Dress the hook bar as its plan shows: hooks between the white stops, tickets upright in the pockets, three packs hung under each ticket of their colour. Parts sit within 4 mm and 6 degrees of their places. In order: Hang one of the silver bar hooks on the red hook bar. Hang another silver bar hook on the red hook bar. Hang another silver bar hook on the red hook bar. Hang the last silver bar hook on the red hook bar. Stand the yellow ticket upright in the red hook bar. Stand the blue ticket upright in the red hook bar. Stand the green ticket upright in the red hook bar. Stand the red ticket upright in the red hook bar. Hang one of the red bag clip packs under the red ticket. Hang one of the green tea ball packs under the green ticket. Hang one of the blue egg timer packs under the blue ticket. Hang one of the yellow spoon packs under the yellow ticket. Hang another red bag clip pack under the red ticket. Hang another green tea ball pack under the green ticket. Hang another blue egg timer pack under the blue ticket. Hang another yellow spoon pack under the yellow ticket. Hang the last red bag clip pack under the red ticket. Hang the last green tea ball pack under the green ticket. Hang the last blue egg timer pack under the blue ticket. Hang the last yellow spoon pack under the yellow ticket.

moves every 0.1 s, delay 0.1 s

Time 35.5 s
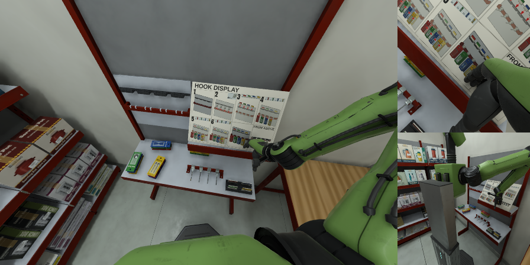C550 R559634326500600500489500599096t515488623i521606624m504606625r487607622e601524295 E494550

hold
Rm500498500
Ri498500500m500481499r500489501
Ri496500500m500456485r500458494
Ri495500500m502445462r502437467
Rm502459456r503449447
Ri498500500m502482469r502478457
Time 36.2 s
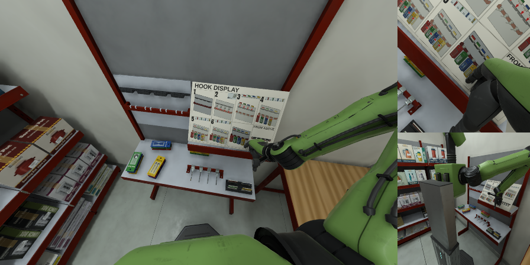C550 R559634326500600500489500599073t515488623i516605624m505548591r489543591e601524295 E494550

Rr501496479
Rm500499494r500499493
Rt500501500i500499500m500500495r500500495
R499501498499499500500t500509501i500491501
R497502495t500513501i500489501
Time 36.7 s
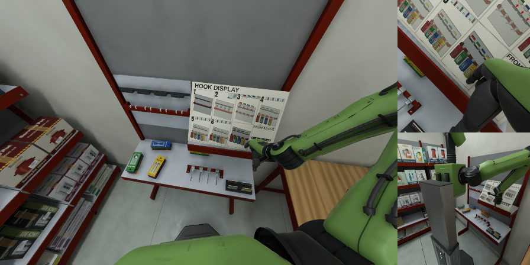C550 R559634325500600500489500599067t515491624i516602625m506543574r490540566e601524295 E494550

R495502491497498501500t500515501i500485501
R494503488496496502500t500513500i500486500
R493504485496495502500t500513500i500487500
R492505482495495502500t500514500i500488500
R491506479494494503500t500513500i500488500
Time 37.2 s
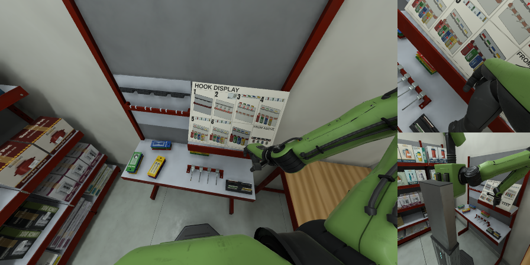C550 R556636318498600493482506598034t515513624i516580625m506543574r490540566e603526294 E494550

R489506477494492503500t500510500i500488500
R490507475494491504500t500508500i500495500
R493509475495489504500t500502500i500496500
R502511483499490504500t500503500i499498500
R514514495504492502500t500504499i500494499
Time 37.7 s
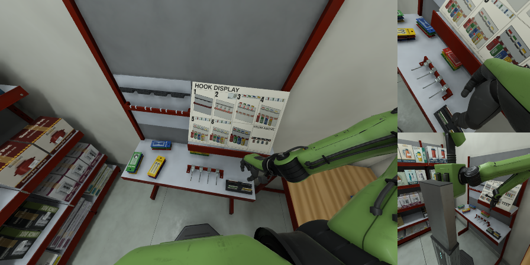C550 R553641306493599485464512593018t515524624i515569625m506543574r490540566e613534285 E494550

R523517502507495500500t501517495i502482495m500500498r500501498
R527519504508497499500t500505499i500495499m500501500r500501500
R525520501508499499500t501511497i501490497m500500498r500500498
R520521495508500500500t499491503i498511503m500500502r500499501
R514521488508500501500
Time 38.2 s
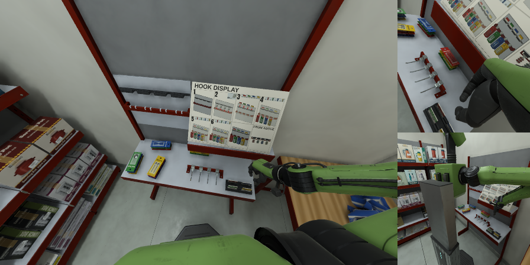C550 R565651307494600498460500592001t516535622i516558623m506543572r490540565e626554258 E494550

R509522484507501501500
R505522482507501500500
R502523482507500500500i500501500
R499523483507500499500
R498523483507500498500
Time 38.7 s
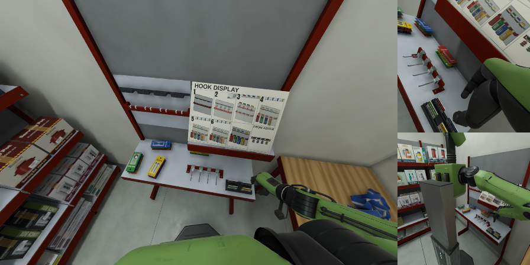C550 R568663299493599511461487591016t515525625i515568625m506543575r490540566e622578226 E494550

R497519485506499497500
R496514488504498497500
R497508493503499498500
hold
hold
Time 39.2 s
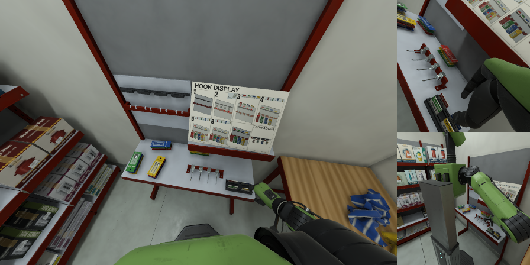C550 R566669294497598518459482590016t515525625i515568625m506543575r490540566e614588212 E494550

hold
hold
B500500503
B500500512
B500500525
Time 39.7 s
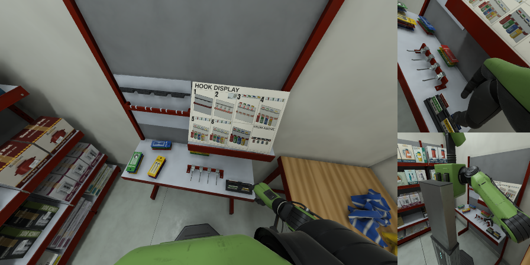C550 R566669294497598518459482590016t515525625i515568625m506543575r490540566e614588212 E494550

B500500538
B500500549
R499499500500499499500 B500500558
R499499500 B500500565
R499499500500500500500 B500500572
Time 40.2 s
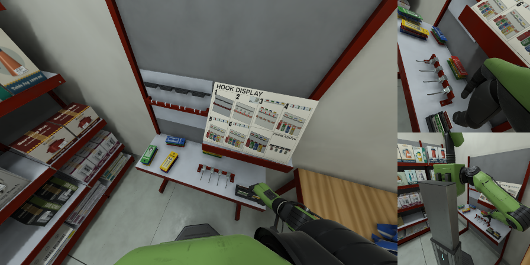C550 R566669294497598518458482589016t515525625i515568625m506543575r490540566e614588212 E494550

B500500577
B500500578
B500500578
B500500577
B500500573
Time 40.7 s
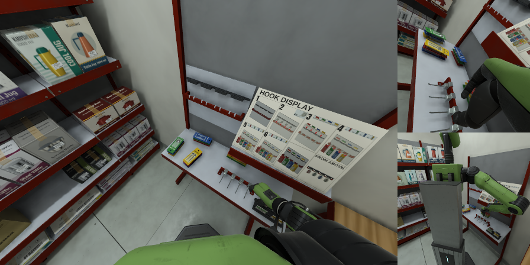C550 R566669294497598518459482589016t515525625i515568625m506543575r490540566e614588212 E494550

B500500567
B500500560
B500500551
B500500540
B500500528
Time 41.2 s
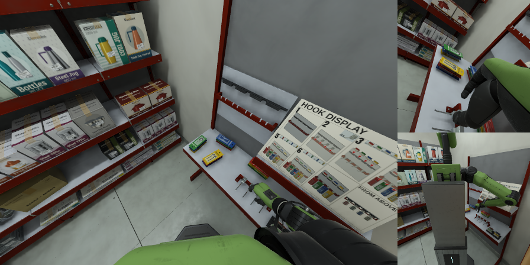C550 R566669293497598518459483589016t515525625i515568625m506543575r490540566e614588212 E494550

B500500516
R501501499
hold
hold
hold
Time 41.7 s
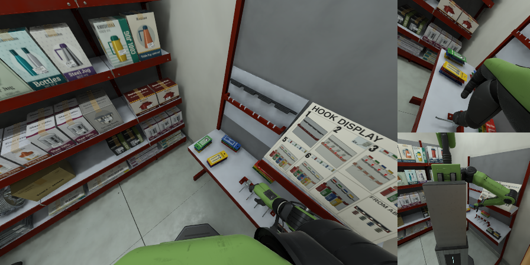C550 R566669294497598518459482589016t515525625i515568625m506543575r490540566e614588212 E494550

hold
R501502502501500499500
R504505505503500497500
R509509510505499494500
R513514514507499491500
R515520518508499488500
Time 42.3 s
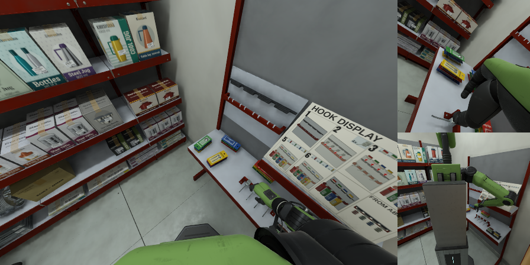C550 R570672297503597523457480588016t515525625i515568625m506543575r490540566e610594210 E494550

R515524521509499486500
R513527522508498484500
R509530523507498484500
R503532523505497484500
R498533522504497484500
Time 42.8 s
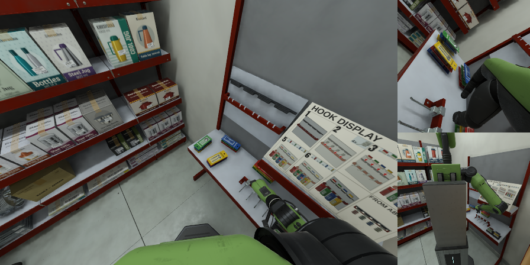C550 R577686308527589537449481584016t515525625i515568625m506543575r490540566e591614210 E494550

R493534521502496485500
R490533518500496486500
R490530513498496488500
R491526507496496490500
R495519502496497493500
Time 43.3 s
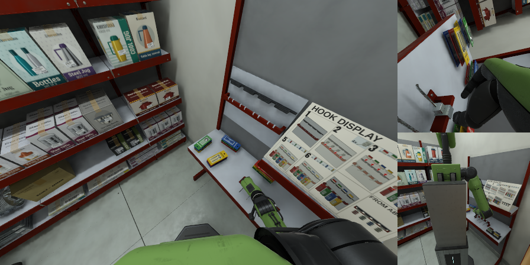C550 R574703318545579541439494579016t515525625i515568625m506543575r490540566e573628218 E494550

R498513499497498496500
R499506498
hold
hold
hold
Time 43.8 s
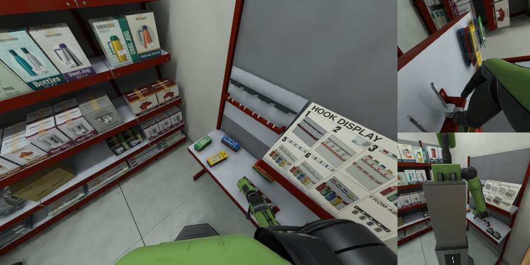C550 R573708318549578539437500578016t515525625i515568625m506543575r490540566e570629220 E494550

R502504502
R504509504501500499500
R506513506
R507514507501500498500
R506512506
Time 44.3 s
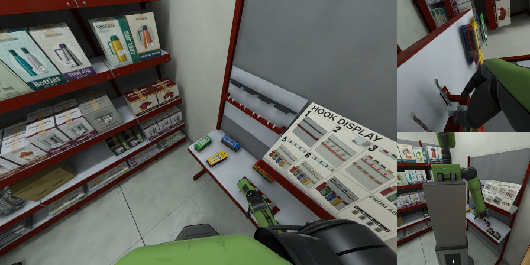C550 R576712320550577540437500578016t515525625i515568625m506543575r490540566e569630224 E494550

R505509505501500499500
R504507503
R503505503
hold
hold
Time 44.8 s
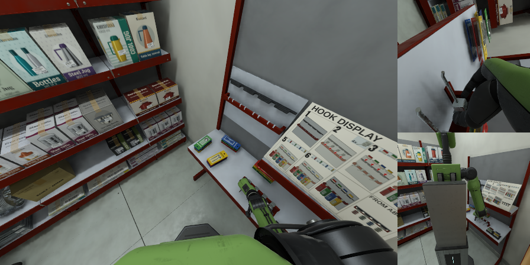C550 R577716322551576541437500578016t515525625i515568625m506543575r490540566e568631228 E494550

R500500500
Rt500507500i500495500
R500500500500500500500
Rt500506500i500495500
Rt500506500i500494500
Rt500505500i500494500
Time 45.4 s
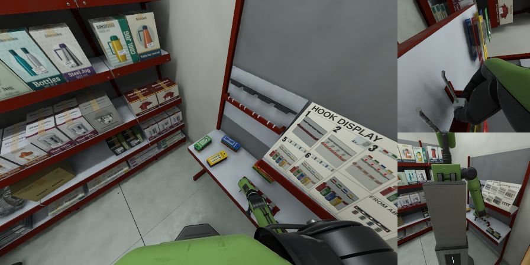C550 R578716322551576541437500578006t515532625i515563626m506543575r490540566e568631228 E494550

Rt500502499i500497499
Rt501506498i501494498m500500498r500501499
Rt501510497i501491497m500500497r500500497
Rt501510497i501492497
Rt501511497i502491497m500500497r500500497
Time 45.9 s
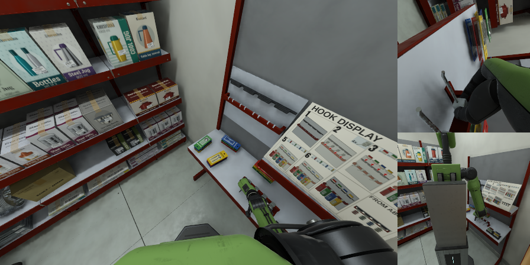C550 R577716322551576541437500578005t515533625i515561626m506544572r490540563e568631228 E494550

Rt501510497m500500497r500500497
Rm500500497
Rm500500497r500501497
R500498500
R500493500m500500497r500501497
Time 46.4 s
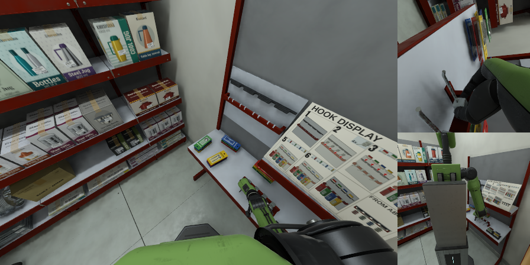C550 R578716322551576541437500578004t515533624i516561625m506544568r490541559e568631228 E494550

R500487499
R500483499m500500497r500501498
R500481500
R499480502m500501497r500501499
R497479505501500500500
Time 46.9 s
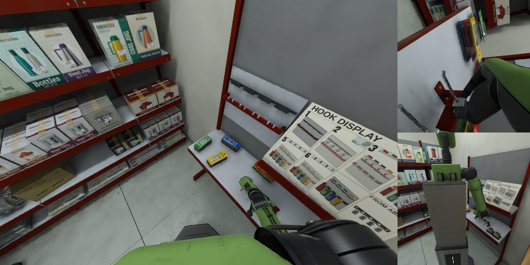C550 R577706322550576541437500578005t515533624i516562625m506545563r490542556e572629223 E494550

R494478510501500501500
R489477518502501502500
R485476527503502502500
R481476534503502503500
R479477541503503503500
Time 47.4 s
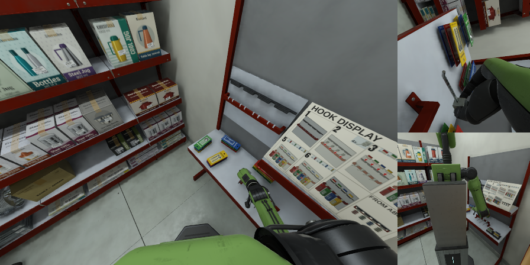C550 R570694335548576543439494579005t515533624i516562625m506545563r490542556e571630227 E494550

R478478544502503503500
R479478545502502503500
R480477545503502503500
R481476545503501502500
R480475544502501502500
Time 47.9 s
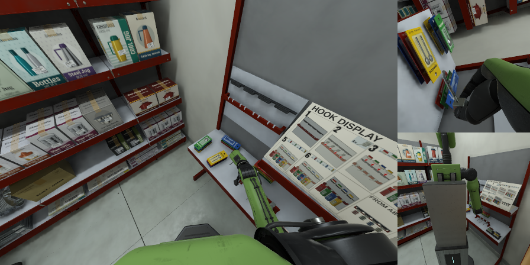C550 R560683357546577544443488581005t515533624i516562625m506545563r490542556e561634246 E494550

R481473544502500502500
R481471544502500502500
R482470542502500502500
R482468541502499501500
R483467540
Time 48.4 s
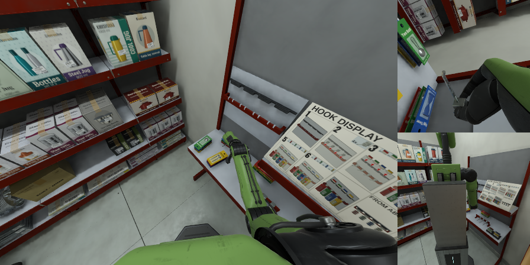C550 R550667380544577547443484581005t515533624i516562625m506545563r490542556e552631266 E494550

R483465540502498500500
R483464539
R484463537501498500500
R485461535501498500500
R486459534501498499500
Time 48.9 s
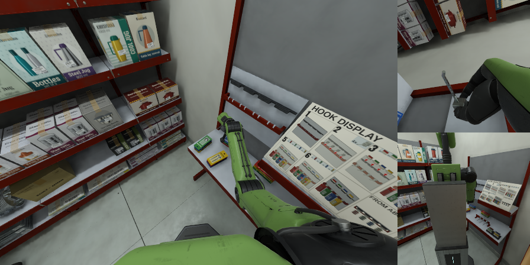C550 R541646402542576550440482578005t515533624i516562625m506545563r490542556e545622287 E494550

R488457533501498499500
R491457531500498498500
R493458529500498497500
R498460527499498496500
R504463524497499496500t502509497r500501499
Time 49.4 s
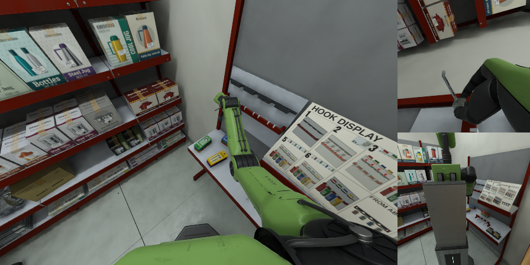C550 R539624418544574551436486576005t515533624i516562625m506545563r490542556e541607304 E494550

R511472518495500495500
R517486511493500495500
R518497505493501496500
R515502501495501497500
R509504499496501498500
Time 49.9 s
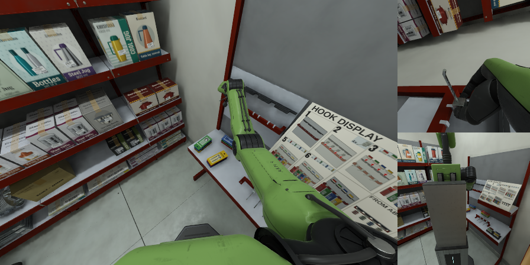C550 R546619422550575543436498577005t516533624i516561625m506545563r490543555e543594313 E494550

R504503499
hold
hold
hold
R501502500
R501505500
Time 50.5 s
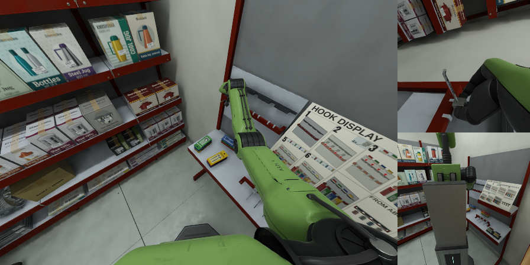C550 R547620422550576541437500577005t516533624i516561625m506545563r490543555e543594314 E494550

R501508501501500499500
R502509501
R502507501501500499500
R502506501
R501506501
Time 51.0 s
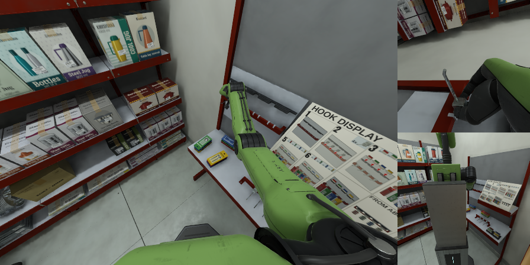C550 R548624423551575542436500577005t516533624i516561625m506545563r490543555e544595313 E494550

R500506500
R500508500
R500511500
R500511500
R500509500500500500500
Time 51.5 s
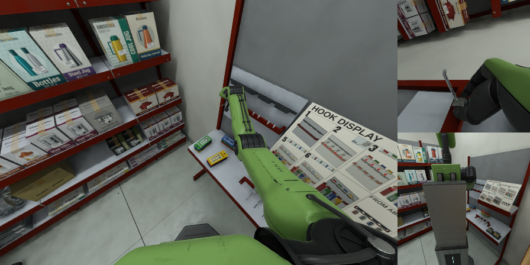C550 R548629423551575542436500577005t516533624i516561625m506545563r490543555e544595313 E494550

R499507500
R499505500
hold
hold
R500501500t500507498i500493498
Rt500502499i500498499
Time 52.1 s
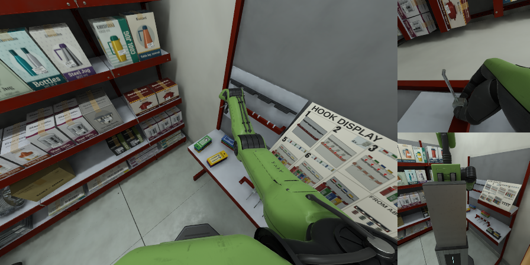C550 R548631423551575543436500577005t516533624i516561625m506545563r490543555e544595313 E494550

Rt500499500i500501500
Rt500498500i500502500
Rt500497500i500503500
Ri500503500
Rt500497500m500500502r500499502
Rm500499506r500499505
R499498500t500496500i500502500m500498507r500499505
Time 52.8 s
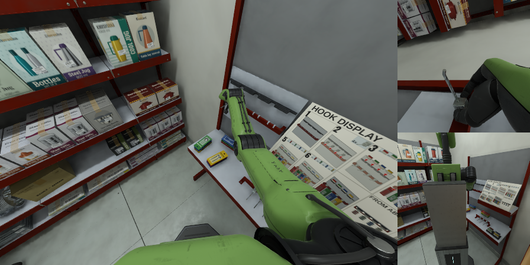C550 R548631423551575542436500577012t515529624i516566625m506545564r490543556e544595313 E494550

R497495498t500497500i499502500m500498505r500499505
R495491495500499500500m500499504r500499505
R491486491500499501500r500499504
R487482488m500500502r500499503
R486480486503499501500m500500502r500499502
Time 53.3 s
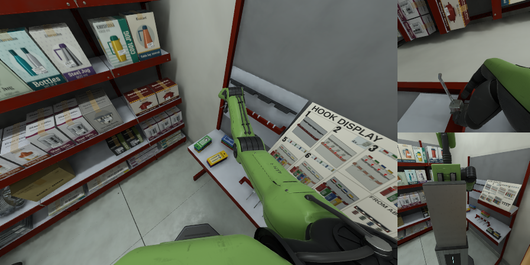C550 R544625419549575543435499576015t515525624i515568625m506542571r490541565e543599310 E494550

R488483483506499501500
R495490479511499501500m500501502
R502498476516500501500
R508505474519500501500
R511507472520500500500
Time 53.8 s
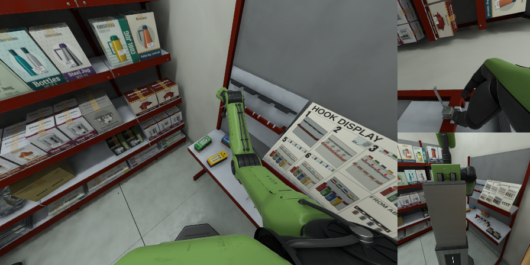C550 R542621409547565560434480573015t515525624i515568625m507543574r490540566e544616295 E494550

R511507473518499499500
R509505475516499499500
R506503480512499499500
R504503486508499500500
R502501493505499500500
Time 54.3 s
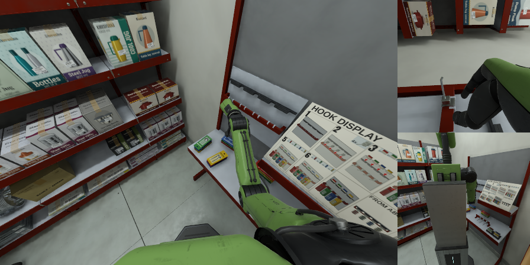C550 R546622398546548575433464565015t515525624i515568625m507543574r490540566e550627277 E494550

R501501498
hold
hold
B499500500
B490500498
